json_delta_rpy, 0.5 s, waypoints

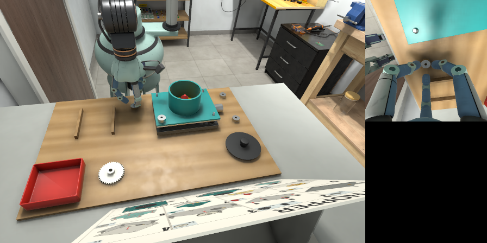R 389 33 48, 0 0 -100, 80 -61 0, 28, tips 0 -21 146, 19 11 147, -19 11 146. Base. Camera 915 94 470, -69 14 -71, 15 99 5

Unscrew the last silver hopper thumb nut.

{"arm": {"position": {"x": 32.2, "y": 24.1, "z": 71.1}, "rotation": {"roll": 0.1, "pitch": -0.2, "yaw": -45.8}, "grip": 0.08, "thumb": {"thumb_x": 0.0, "thumb_y": 7.4, "thumb_z": 0.3}, "index": {"index_x": -8.4, "index_y": -4.5, "index_z": 0.1}, "middle": {"middle_x": 7.4, "middle_y": -4.8, "middle_z": 0.1}}, "base": {"forward": -0.1, "left": 0.0, "turn_left": 0.0}}
